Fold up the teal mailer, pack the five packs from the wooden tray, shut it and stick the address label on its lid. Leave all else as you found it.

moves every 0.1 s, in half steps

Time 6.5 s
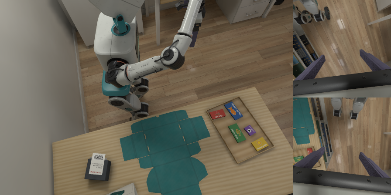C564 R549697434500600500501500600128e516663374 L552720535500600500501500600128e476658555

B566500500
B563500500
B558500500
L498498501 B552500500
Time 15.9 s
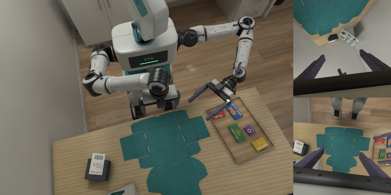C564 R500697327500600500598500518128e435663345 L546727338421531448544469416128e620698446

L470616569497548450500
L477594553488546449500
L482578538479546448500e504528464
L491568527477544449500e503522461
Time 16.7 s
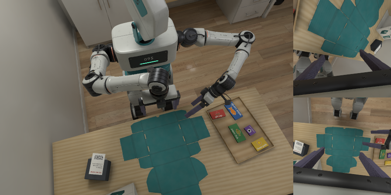C564 R500697328500600500598500518128e435663345 L544759350442579478454447429128e620708431

L533536479478528453500
L535528474477526455500
L537518467478524457500e496498467
L538510465480520456500
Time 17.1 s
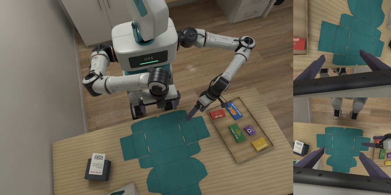C564 R500697328500600500598500518128e435663345 L552765343466590473425457449128e619710423

L539502462480518458500
L537496461482516462500
L534488460481512466500
L530484461482510468500
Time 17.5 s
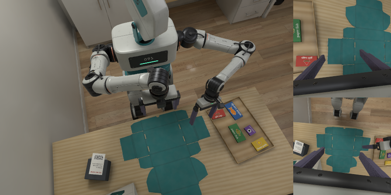C564 R500697327500600500598500518128e435663346 L560763335489592463411474463128e618710416

L527482463483510470500
L524480466485508471500e496490478
L521478469487506475500
L519476472486504480500
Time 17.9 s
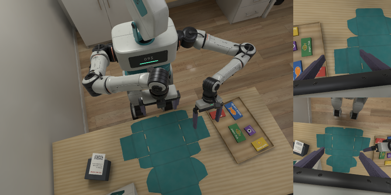C564 R500697327500600500598500518128e435663345 L565759328505588453405489471128e616709410

L517480477489504483500
L512482481490504484500
L509484484491502486500
L506486487494502489500
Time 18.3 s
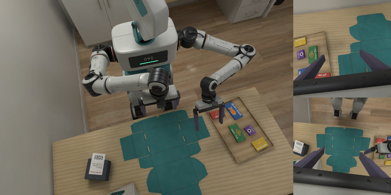C564 R500697327500600500598500518128e435663345 L567755324512584448404497473128e615708408

L505490492495502493500
L504494494
hold
hold
hold
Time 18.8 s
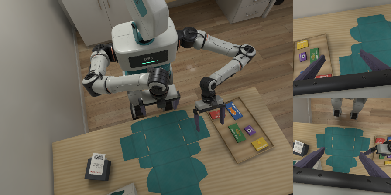C564 R500697327500600500598500518128e435663345 L568754323514583446403500474128e615708407

R488530466491524493460e459498498 L501508496500498500460
R473560433482548485460e418496498 L500518489500498500460
R460572421480560480460e406508494 L497522486502500499460
R462570426479560478500e410524493 L495520487500500500500
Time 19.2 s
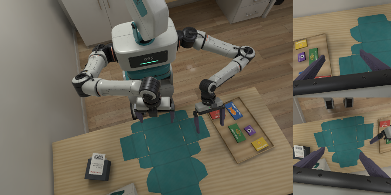C564 R495708316507599488599491489128e421664345 L568757321515583446404500473124e615709406

R465570434480560475500e416536492 L497520486501500502460
R465568440481560473460e421546495 L498520488501500502460
R464564447485562469460 L496518489500500500460
R465560456488560466460 L496520489500500500460
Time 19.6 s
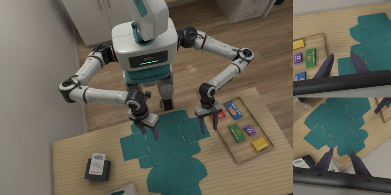C564 R488721304516594471584471454062e404673343 L567761318514583447404499473060e614711404

R465556464489560466460 L498520488498500501460
R467554469493560464467 L498520488498498501469
R470552475496558461500 L498520488
R471552479498556460500 L496522489
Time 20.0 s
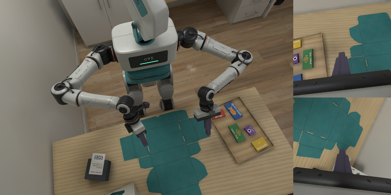C564 R481733296524586456545450426000e391682346 L567765316514583446404499472000e612714402

R472552482503556461500 L496520489
R476550486506556459500 L497520491
R476552487508556459500 L497522491
R477554489511558460500 L497522491
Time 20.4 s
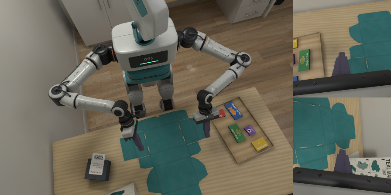C564 R475746292529579446488447416000e382692348 L566770313515583446404499472000e611716400

R478556487513558461500e484538508 L497520491e495500491
R479558484516556462500e487538505 L498520490500502500500
R476562481517556464500e493540505 L498520490
R475566479519558465500 L495524493
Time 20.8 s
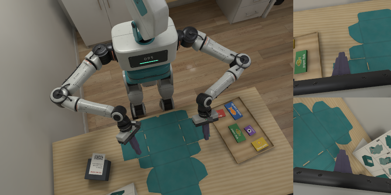C564 R470759289527577443441467427000e380700349 L565775311514583446404499473000e610716399

R474572475520560467500 L495524493499500498500
R474574471519560472500 L497520491499500498500
R471580472521562475500 L497522492
R471574472518558479500 L497520492
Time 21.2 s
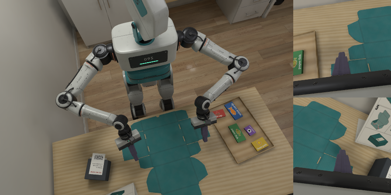C564 R465773284520581444412490453000e382710348 L565779309515583446404500473000e609719397

R480546482510536488500 L499512496
R492516495
R500500500499502498500
hold
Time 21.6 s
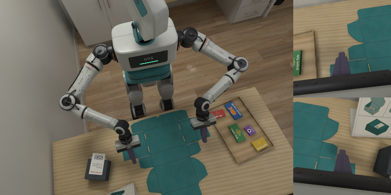C564 R461782281515583446403500474000e384714348 L564781309515583446404500473000e608720397

hold
hold
L500500500
R498514501e502500499 L499516498500502500500
R494542502e504512501 L497544497
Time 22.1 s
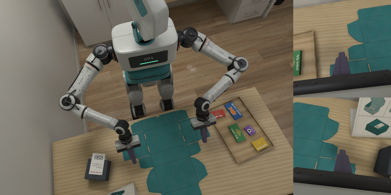C564 R461783281515583446403500474000e384714348 L564783309515583446404500474000e608720397

R495556504500502500500e505524502 L495556498
R497550503e505524502 L497548499
R496532508500500500500e501510502 L495530510
R492514518500496500500e488502509 L489514528500498500500
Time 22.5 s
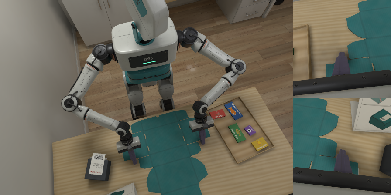C564 R461792281515582445403500475000e385717349 L563792309515582445403500474000e607724397

R487510517503492501500 L475510543502492499500
R481510505503486501500 L459510558504486501500
R477510489505480502500 L448510562503480501500
R470512477503478503500 L445512560504478501500
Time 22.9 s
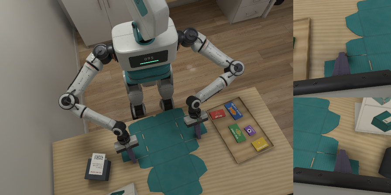C564 R459792282522582447407502464000e380716351 L557792318520582447407500464000e605727396

R467512467501480504500 L443510559503478501500
R467512463501480504500 L442512557505478502500
R473510467499484503500 L455510546505482502500
R480510475497492503500 L474510527
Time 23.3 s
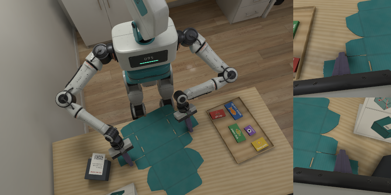C564 R455792278529583452413502450000e378714353 L547792328529582450414500450000e597734390

hold
hold
hold
hold
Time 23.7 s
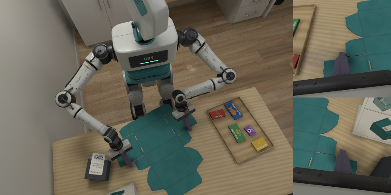C564 R454792277529583452414501449000e378714353 L546792329529582450414500449000e597735390

B499500500
B497500500
B496500500
L498510505 B495500500
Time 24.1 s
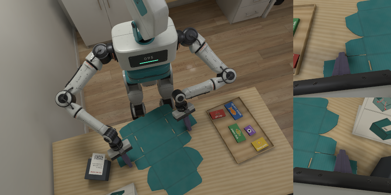C564 R454792277529582451414500449000e378714353 L546792330529582450414499449000e596734391

B493500500
B492500500
B491500500
B491500500
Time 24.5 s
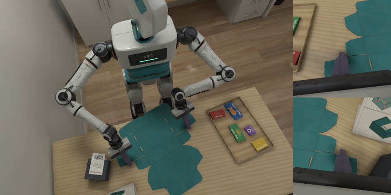C564 R453792279529582450414500449000e377714356 L545792332529582450414499449000e596735394

B491500500
B490500500
B489500500
B489500500
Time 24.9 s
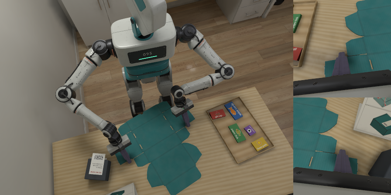C564 R452792283529582450414500450000e376714361 L544792337528582450414499449000e595734398

B490500500
B490500500
B491500500
B491500500
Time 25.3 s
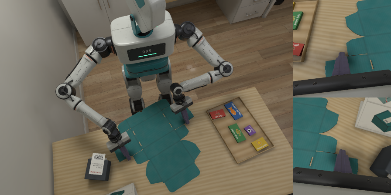C564 R451792288529582451414500449000e376714365 L544792341528582450414499449000e594734403

B492500500
B493500500
B494500500
B495500500
